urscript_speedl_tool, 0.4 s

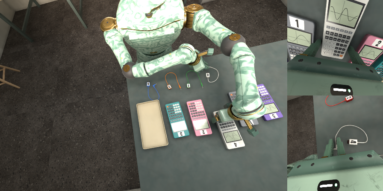R 256 685 432, 67 73 12, 18 -1 -98, 12. L 288 684 132, 1 100 0, -98 1 -19, 88. Camera 1481, -13 92 37, 99 14 0

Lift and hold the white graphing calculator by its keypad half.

speedl(in_tool([-0.017, 0.002, -0.012, 0.00, 0.00, 0.00]), a=5) # right
rq_move(226) # right
speedl(in_tool([0.000, 0.000, 0.000, 0.00, 0.00, 0.00]), a=5) # left
rq_move(50) # left
